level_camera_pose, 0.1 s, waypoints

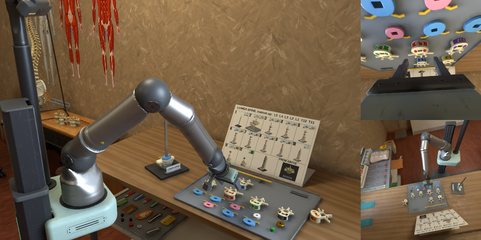R 196 687 1169, 38 79 48, -78 0 62, 66. Base. Camera 754, 0 33 94, 100 1 0
R549672542538579548422500562066 B500500500

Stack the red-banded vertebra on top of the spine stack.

R549681542539579548422500562066
